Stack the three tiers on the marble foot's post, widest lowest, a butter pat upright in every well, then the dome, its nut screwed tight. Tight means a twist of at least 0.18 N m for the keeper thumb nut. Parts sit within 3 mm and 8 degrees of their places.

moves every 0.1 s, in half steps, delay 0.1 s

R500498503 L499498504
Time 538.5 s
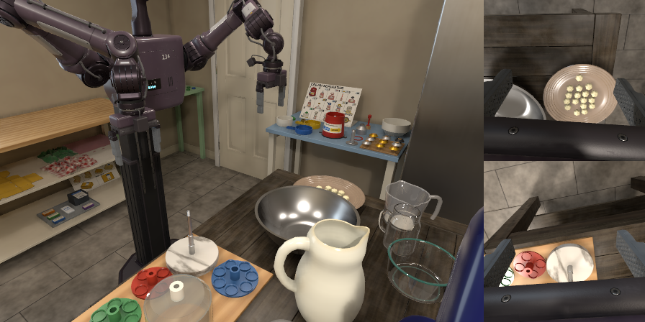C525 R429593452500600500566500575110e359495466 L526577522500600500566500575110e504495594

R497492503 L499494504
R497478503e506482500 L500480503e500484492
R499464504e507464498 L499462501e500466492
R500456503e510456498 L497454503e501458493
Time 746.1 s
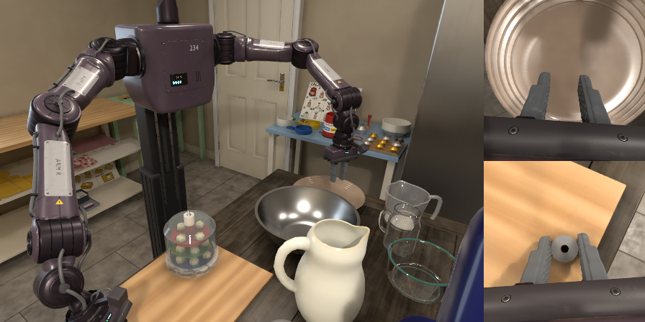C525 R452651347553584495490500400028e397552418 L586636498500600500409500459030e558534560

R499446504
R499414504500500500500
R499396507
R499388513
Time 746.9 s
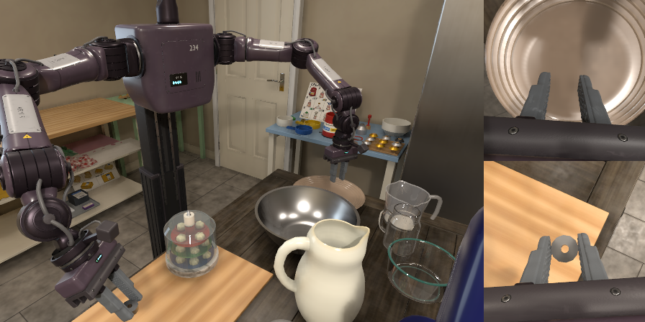C525 R453618351553585494490500401028e378534419 L586636498500600500409500459030e558534560

R518460580
R518478586
R520490587
R521498588
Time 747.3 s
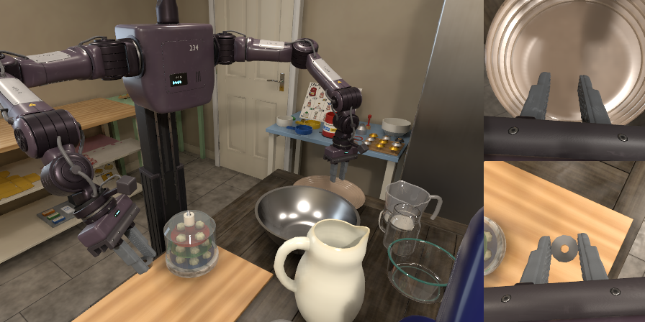C525 R456609366553585494490499401028e367531424 L586636498500600500409500459030e558534559

R521498588
R520498590
R520500587
R520500587500500500500
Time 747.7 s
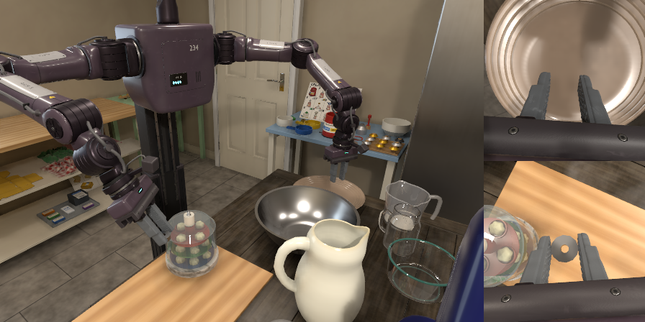C525 R462609387553585494490500400028e360532427 L586636498500600500409500459030e558534559

R518500589
R518500589
R518498583
R516498570
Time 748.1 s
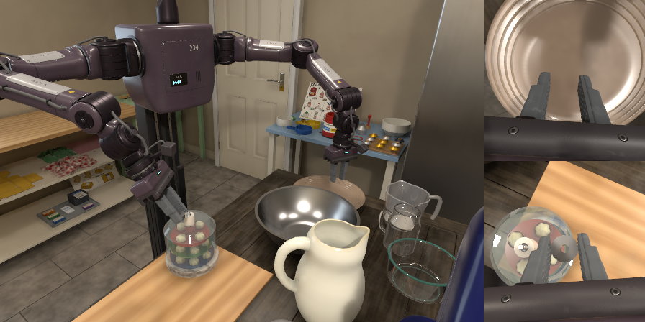C525 R466609407553585494490500401028e358532429 L586636498500600500409500459030e558534559

R510500553
R504500528
hold
R499498501
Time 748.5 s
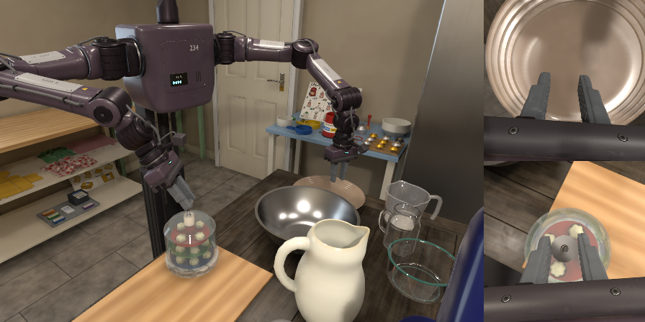C525 R469609418553585494490500401028e359532428 L586636498500600500409500459030e558534559

R499498501
hold
hold
R499500501
R499506501
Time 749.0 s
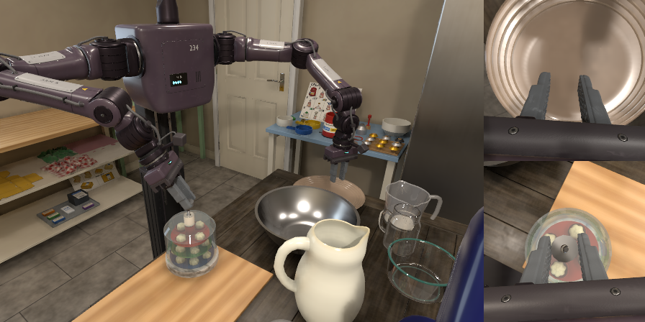C525 R469609418553585495490500400028e359532428 L586636498500600500409500459030e558534559

R499510501
R497510503
R497510503
R499510501e511496491
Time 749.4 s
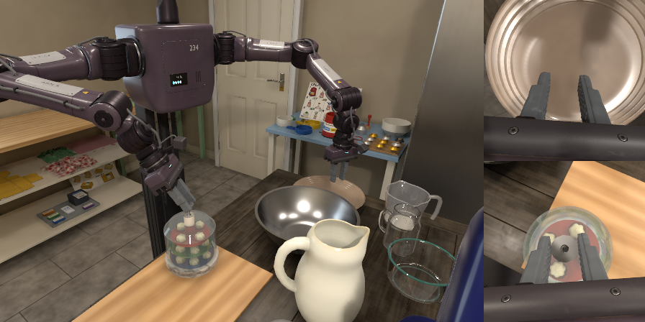C525 R469611418553585495490500400028e359533428 L586636498500600500409500459030e558534559

R499510501
R500508503
R499510504
hold
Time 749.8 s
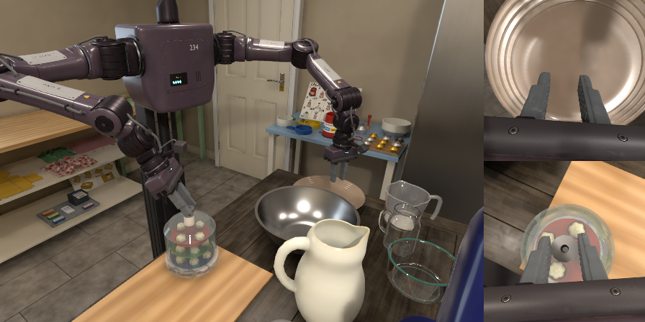C525 R469614418553585495490500401028e360532428 L586636498500600500409500459030e558534559

hold
hold
R500500503500500500510
R500500503500500500507
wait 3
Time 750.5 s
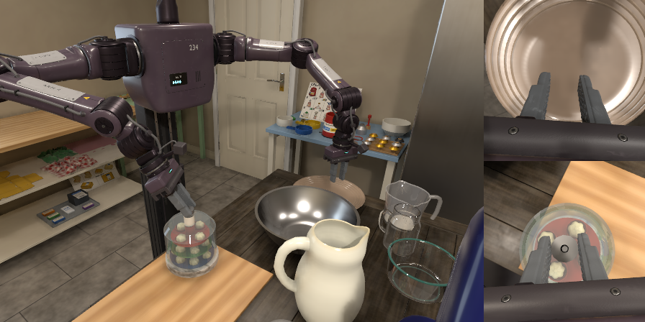C525 R469614418553585494490500401028e360532428 L586636498500600500409500459030e558534559

hold
R497498503502494504500
R496498504502482513500
R497498503499470521500
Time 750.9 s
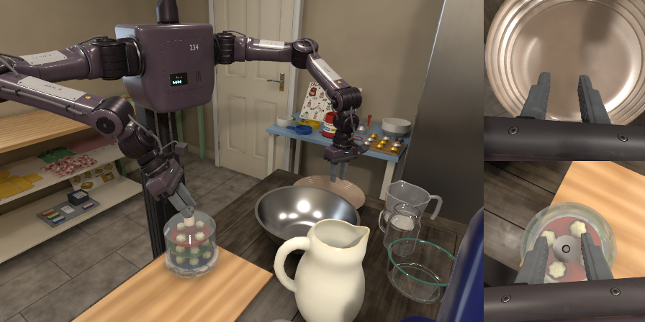C525 R469615418552585496492500400035e361532427 L586636498500600500409500459030e558534559

R497500503497460530500
R497500503495454534500
R497500503493450534500
R494500503488450536500e594476467
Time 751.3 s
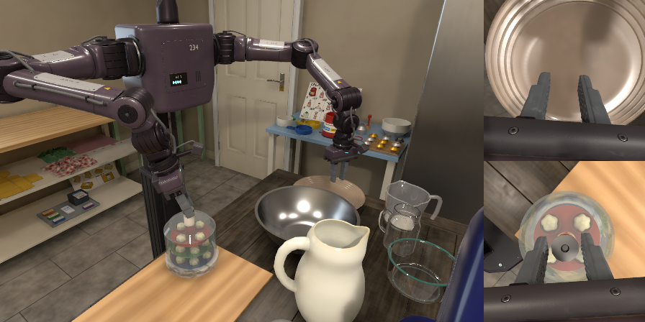C525 R468615418529595508526500403035e373531420 L586636498500600500409500459030e558534559

R492500503486452533500
R494500503484456529500e586464484
R496500502488466522500e570462492
R497498497491478513488
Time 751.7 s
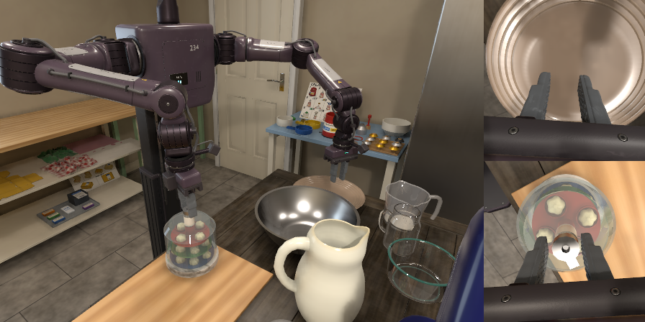C525 R467615419504600503558500419035e392525415 L586636498500600500409500459030e558534560

hold
hold
hold
hold
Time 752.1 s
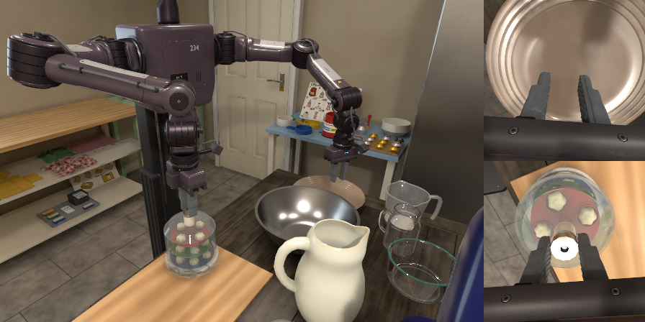C525 R467615418500600500563500423028e397522415 L586636498500600500409500459030e558534560

hold
R497500500500500500493
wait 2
R497500500500544500500e508498500
R497500500500588500504e510488501
R496500502500602500500
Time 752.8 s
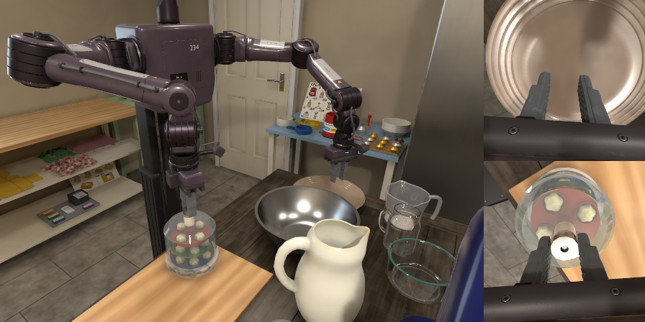C525 R467615418500600500543500410028e397522415 L586636498500600500409500459030e558534559

R496500502499602501500
R494500503499602501500e507504498
R496500504500602500500e513490501
R496500504500602500500
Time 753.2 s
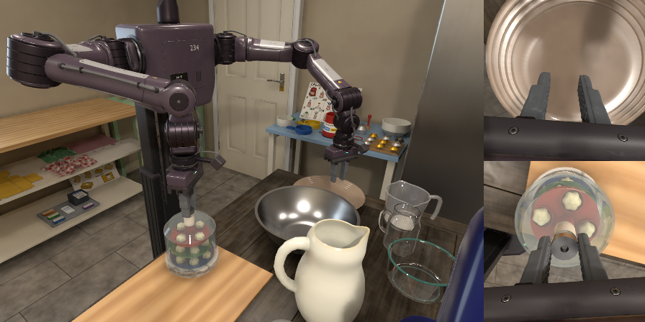C525 R467615418500600500476500403028e397522415 L586636498500600500409500459030e558534560

R496500504500602500500
R496500504500600500500e508500500
R497500506500600500500e513490501
R497500506500602500500
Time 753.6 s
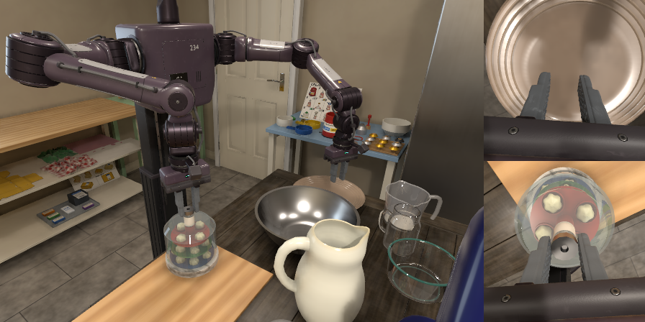C525 R467615418500600500410500457028e397521415 L586636498500600500409500459030e558534560

R497500506501602501500
R499500507501602501500e514494500
R499500507500602500500
R500500506500602500500e511502500
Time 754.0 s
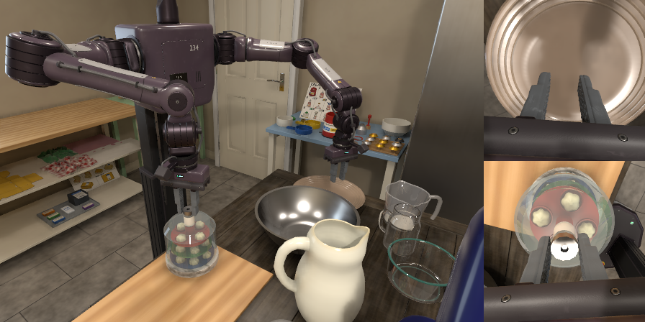C525 R467615418500600500406500535028e397521415 L586636498500600500409500459030e558534560

R500500506501600501500
R500500506500600500500e511498500
R502500504500602500500
R502500504500602500500e507506498
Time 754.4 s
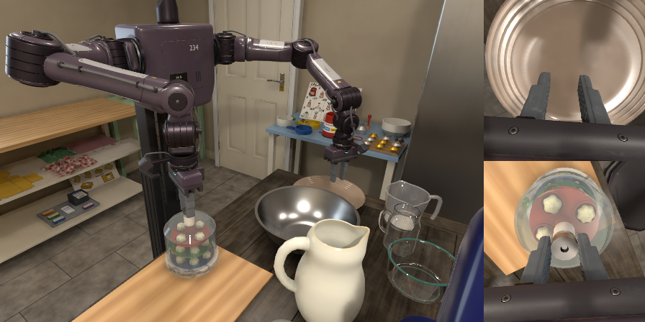C525 R466615418500600500458500591028e397521415 L586636498500600500409500459030e558534559

R502500504500602500500e504504498
R503500503500602500500e508492500
R503500503499596499510
R501500501499564499507
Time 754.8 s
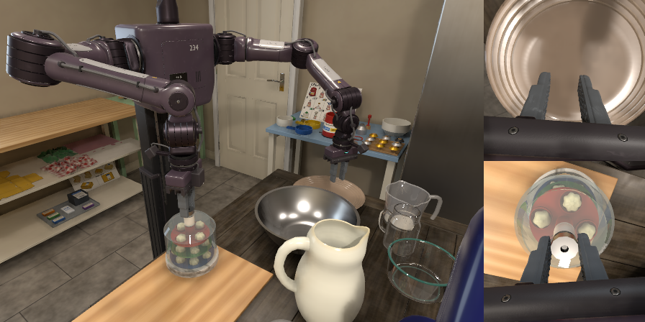C525 R466615418499600500526500597028e398521415 L586636498500600500409500459030e558534559

R501500501501530499500
hold
hold
hold
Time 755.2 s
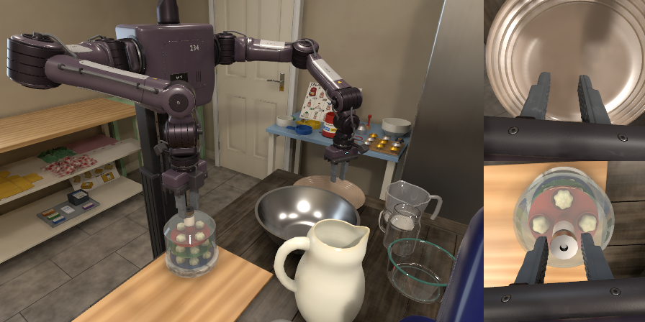C525 R467616418500600501554500584035e397522415 L586636498500600500409500459030e558534559

hold
hold
hold
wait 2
R497500500
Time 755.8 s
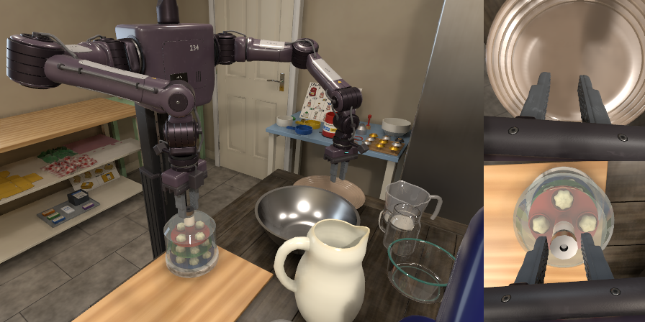C525 R467616418500600501554500584035e397522415 L586636498500600500409500459030e558534560

hold
hold
hold
R499498501500458500500e508490500
R499498501500414500500
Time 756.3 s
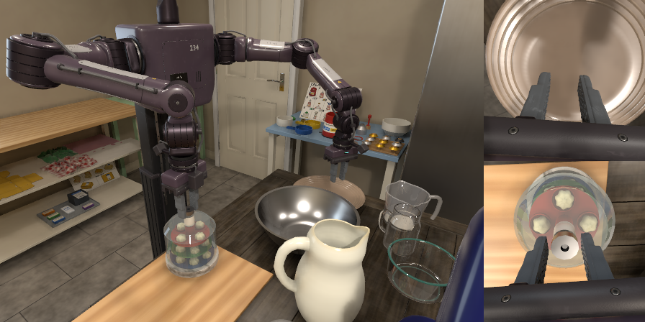C525 R467616418500600501554500584035e397522415 L586636498500600500409500459030e558534560

R499498501499402499500
R496500502499402499500e511486502
R497498500500400500500
R499498501500398500500
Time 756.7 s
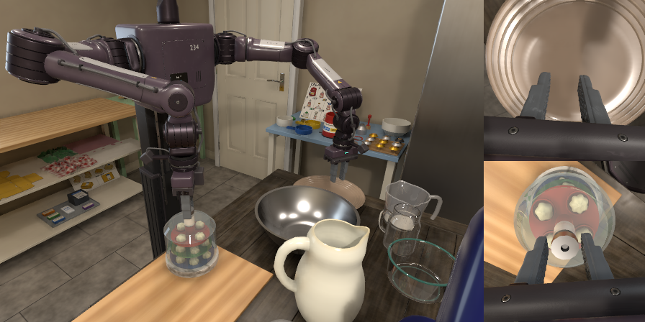C525 R467616418500600500486500599035e398519415 L586636498500600500409500459030e558534559

R499498504500400500500e510486501
R497498503500400500500
R499498501500400500500
R497500500500400500500e511484502
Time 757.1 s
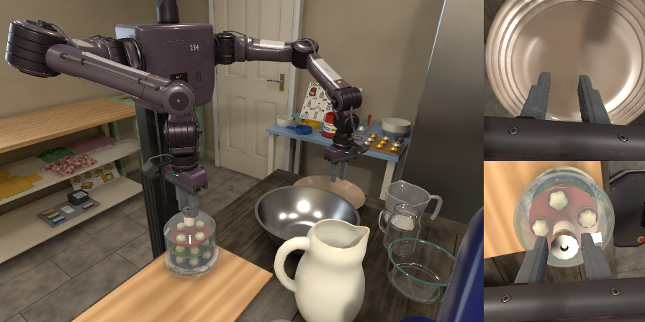C525 R467616418500600500420500561035e399516416 L586636498500600500409500459030e558534559

R497498500500400500500
R497498503500400500500e506500500
R499500501501400499500
R499500501501400499500
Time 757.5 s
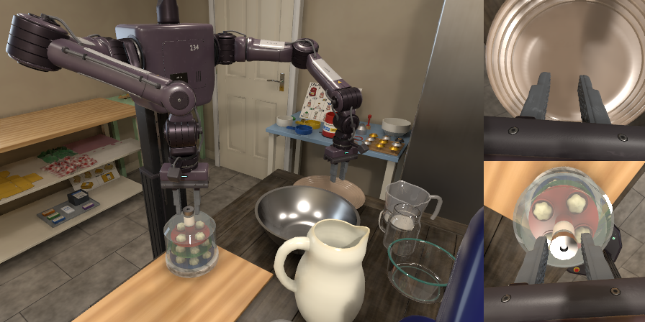C525 R467616418499600500400499497035e400514416 L586636498500600500409500459030e558534559

R499498501500400500500e507504498
R497498503500400500500
R496500502500400500500
R499498501500400500500e504502498
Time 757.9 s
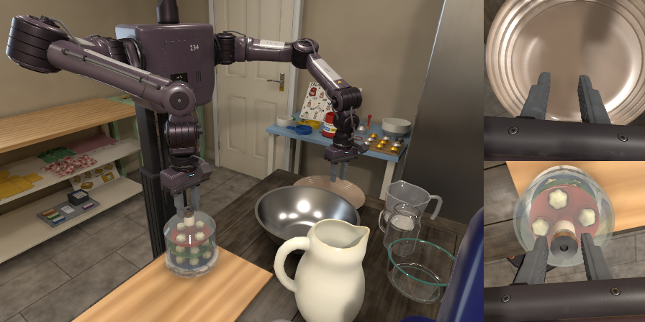C525 R467616418499600500431500428035e400514416 L586636498500600500409500459030e558534560

R499498501501400499500
R497500500501400499500
R499498501500400500500e506496500
R497498503500400500500
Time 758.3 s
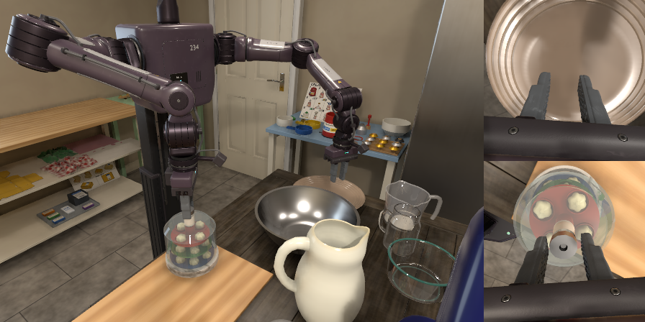C525 R467616418500600500511500401035e400513416 L586636498500600500409500459030e558534559

R497500503500400500500
R499498501500406500488e504504498
R499498501500438500500
R497500500500472500500
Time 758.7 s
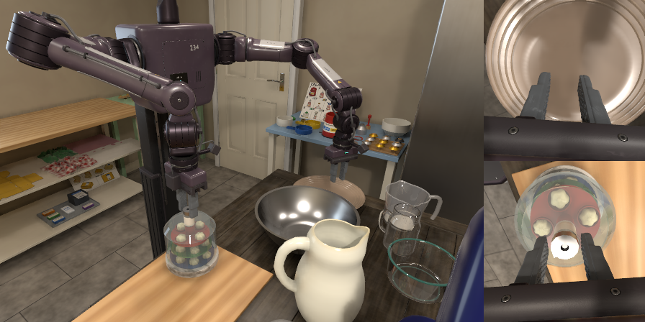C525 R467616418500600500576500435035e400513416 L586636498500600500409500459030e558534559

hold
R499498501500498500500
hold
R499498501500500500493
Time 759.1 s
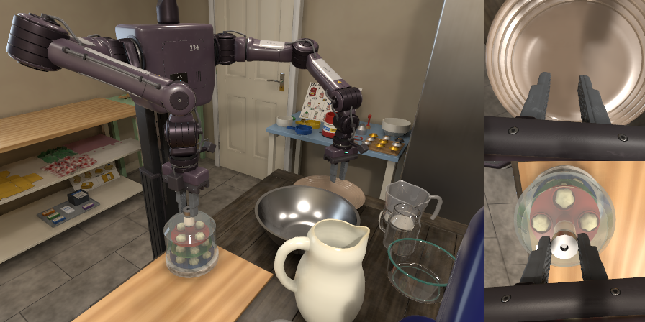C525 R467616418499600500584500446028e400513416 L586636498500600500409500459030e558534560

R499498501500500500504
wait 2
R499498501500544500500
R499498501500590500500
R499498501500604500500
R499498501499604499500e500514497
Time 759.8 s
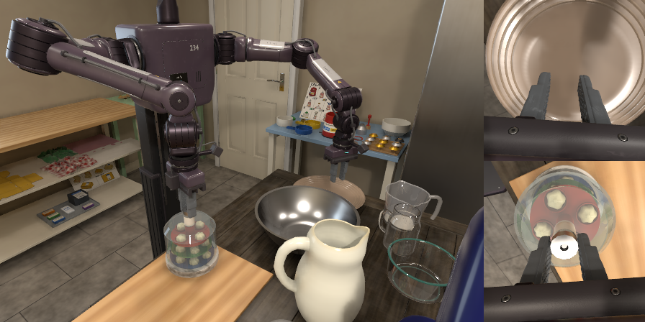C525 R467616418499600500553501415028e400515416 L586636498500600500409500459030e558534559

R499498501499604499500
R499498501500604500500
R499498501500604500500e504510498
R497498500500604500500
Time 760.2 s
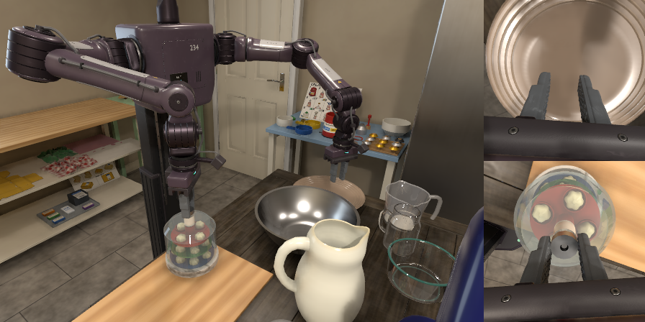C525 R467616418500600500485500401028e398519415 L586636498500600500409500459030e558534559

R497498500499602501500
R497498500499604501500
R497498500500604500500e501510499
R497498500497604500500e508498500
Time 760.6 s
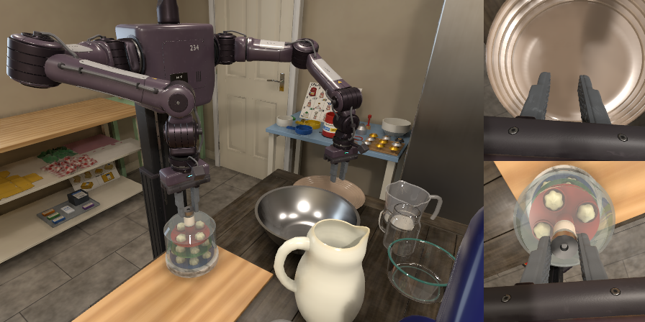C525 R467616418500600501413500451028e397522415 L586636498500600500409500459030e558534559

R497498500499604501500e508492500
R497498500500604500500
R497498500499604501500
R497498500499604501500e511494500
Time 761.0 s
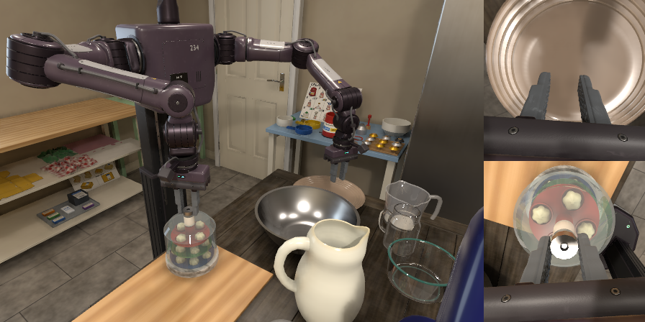C525 R467616418500600500404500528028e397522415 L586636498500600500409500459030e558534560

R497500500500604500500e513488501
R497500500500604500500
R497500500499604501500e507506498
R497500500499604501500e511496500
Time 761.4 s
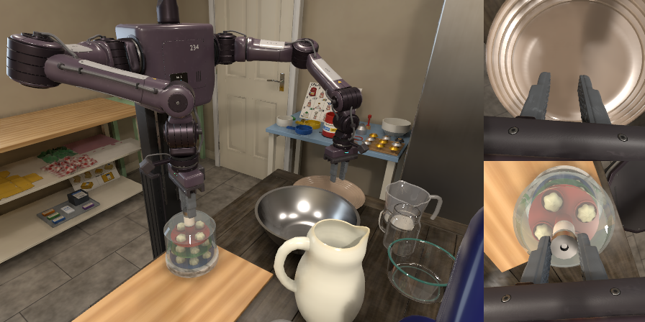C525 R467616418500600500454500589028e397522415 L586636498500600500409500459030e558534559

R497500500500604500500e506496500
R496500502500604500500
R496500502500604500500e506500500
R496500502500598500510e506490500
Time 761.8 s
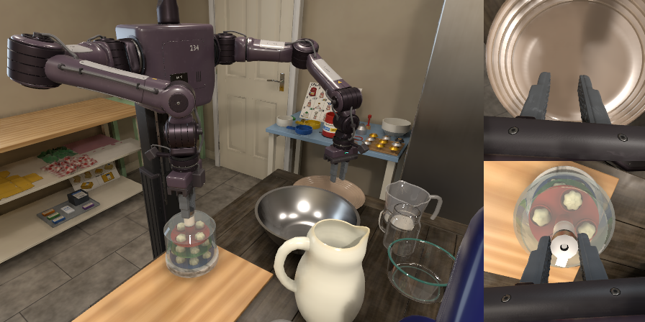C525 R467616418500600500532500595028e397522415 L586636498500600500409500459030e558534559

R496500502500564500507
R496498502500530500500
hold
R496498502500502500500
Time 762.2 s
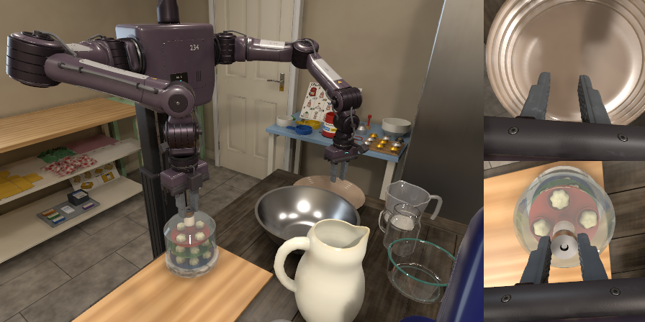C525 R467616418500600500567500574028e397521415 L586636498500600500409500459030e558534559

hold
hold
hold
hold
R499500501500456500500
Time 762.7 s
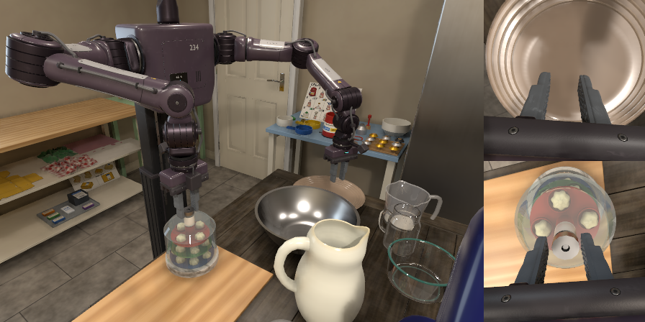C525 R467616418500600500568500573035e397521415 L586636498500600500409500459030e558534559

R499500501500414500500
R499498501500402500500e510484501
R499498501500400500500
R499498501500400500500
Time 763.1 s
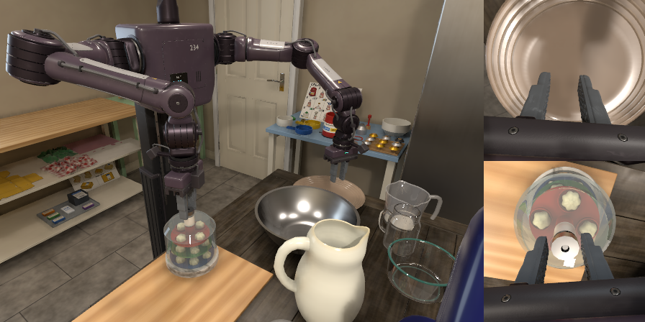C525 R467616418500600500532500595035e398520415 L586636498500600500409500459030e558534559

R499498501500400500500e514482502
R499498501500400500500
R497498503500400500500
R497500503501400499500
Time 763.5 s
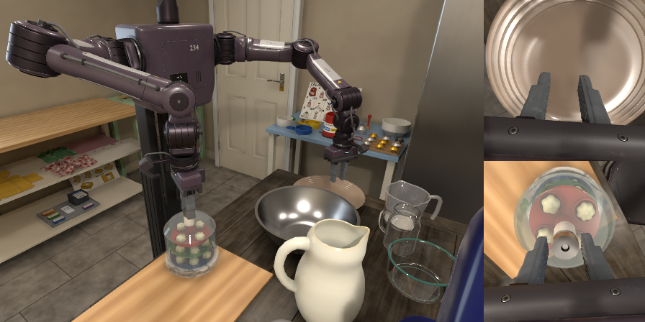C525 R467616418499600500448500585035e399516416 L586636498500600500409500459030e558534560

R499498501501400499500e511484502
R497498500500400500500e510492501
R499498501499400499500
R497500503500400500500
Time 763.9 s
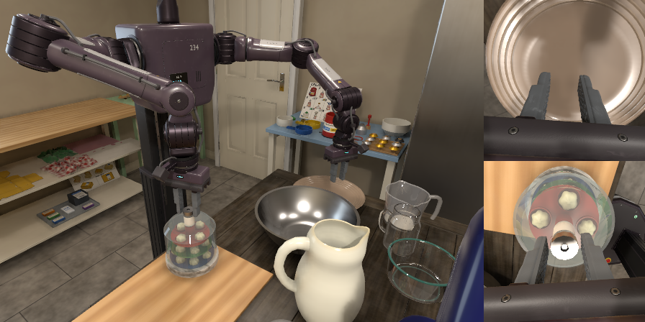C525 R467616418500600500403499524035e400514416 L586636498500600500409500459030e558534559

R499498501500400500500e504502498
R497498500500400500500
R496500502500400500500
R499500501501400499500e506498500
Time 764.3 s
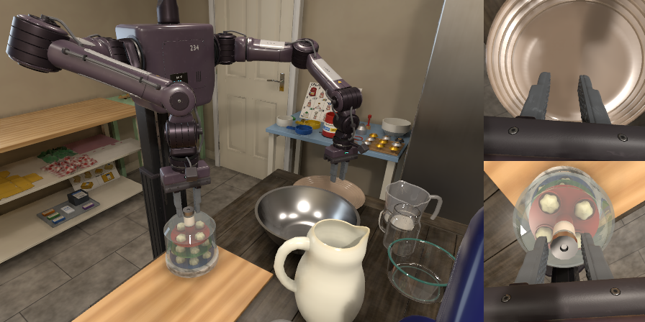C525 R467616418499600500414499449035e400514416 L586636498500600500409500459030e558534560

R499498501501400499500e500512497
R499498501500400500500
R497500503500400500500
R499498501500400500500e504502498
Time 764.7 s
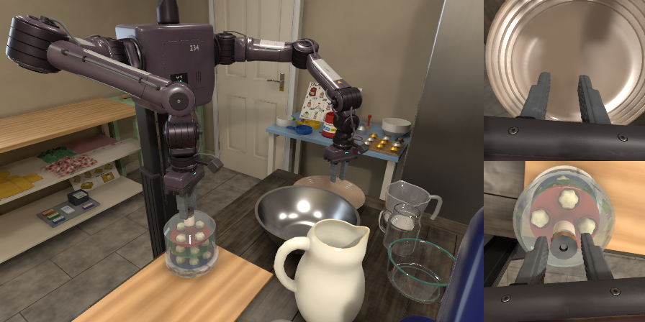C525 R467616418499600500474500403035e400514416 L586636498500600500409500459030e558534560

R499498501500400500500
R496500502501400499500
R497498503501406499488e501506499
R499498501500438500500
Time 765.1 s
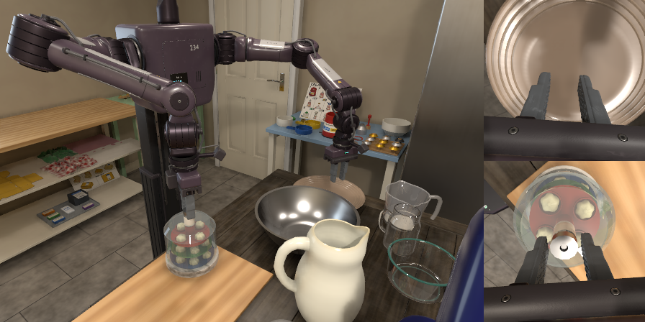C525 R467616418499600500541500409035e400513416 L586636498500600500409500459030e558534560

R497500500500472500500
R499498501500490500500
hold
hold
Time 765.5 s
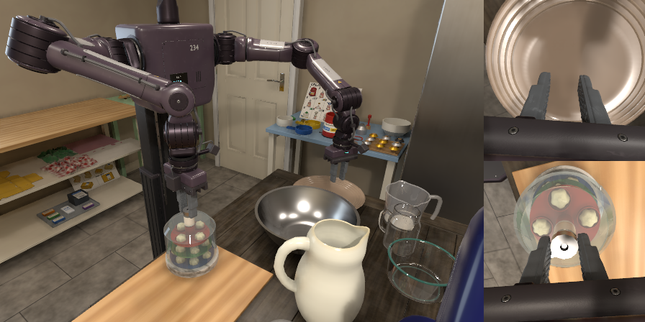C525 R467616418500600500573500432028e400514416 L586636498500600500409500459030e558534559

hold
R499498501500500500493
R499498501500500500504
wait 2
R499498501500546500500
R499498501500590500500
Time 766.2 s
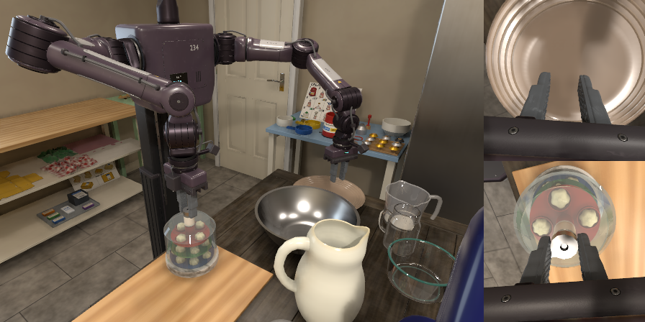C525 R467616418500600500570500428028e400514416 L586636498500600500409500459030e558534560

R499498501500604500500
R499498501500604500500
R499498501500606500500e504510498
R499498501500606500500
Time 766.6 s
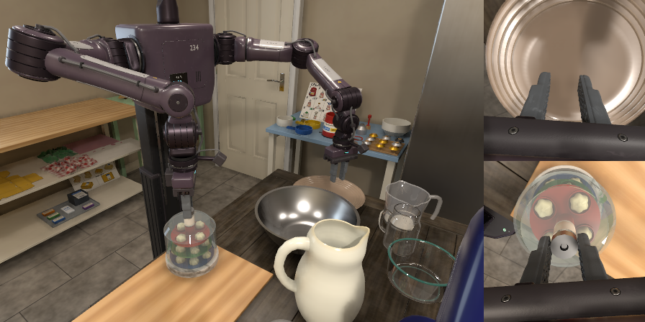C525 R467616418500600500497500400028e398518415 L586636498500600500409500459030e558534559

R499498501499604501500
R500498500499604501500
R499498499499606499500e506508500
R499498499499606499500
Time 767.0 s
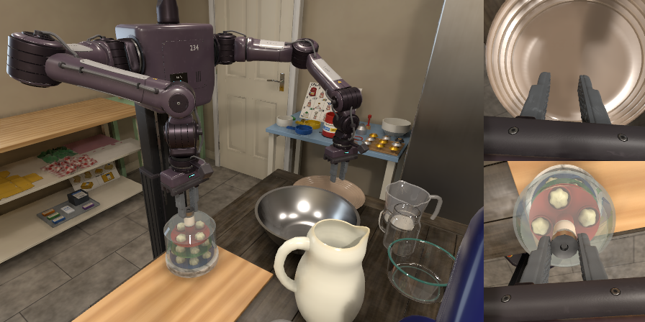C525 R467616418500600501425500433028e398521415 L586636498500600500409500459030e558534559

R499498499499606501500e504500498
R499498499499604501500e511496500
R499498499499604501500
R497498500499606501500e504508498
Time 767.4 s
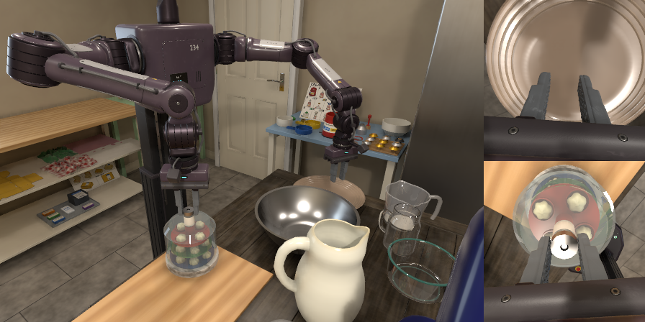C525 R467616418500600501400500498028e398521415 L586636498500600500409500459030e558534559

R496498499499606501500e506494500
R496498499499604501500e508494500
R496498499499606501500
R496498499500606500500e506502500
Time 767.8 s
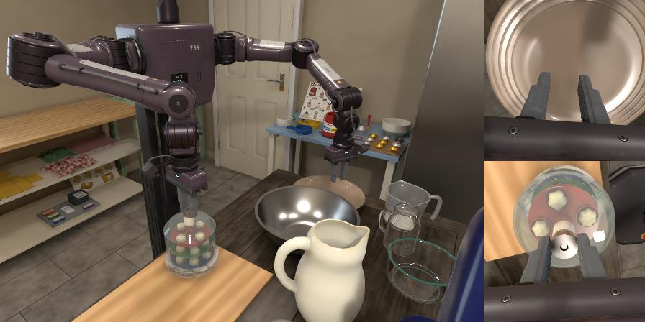C525 R467616418500600500430500571028e397522415 L586636498500600500409500459030e558534559

R496498499500604500500e510490501
R496498502499604501500
R496498502499606501500e507506498
R496498502500606500500e506498500
